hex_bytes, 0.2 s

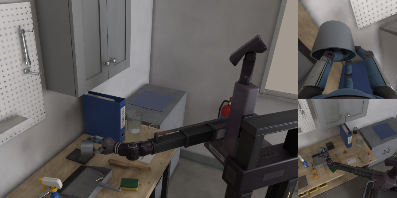R -275 823 1169, -94 6 35, 24 -60 76, 5, tips 0 1 142, 12 11 150, -11 10 150. Camera 1063, 2 43 90, 100 -5 0

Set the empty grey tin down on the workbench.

70E8798E7828799515FFF800800800800800800800800800
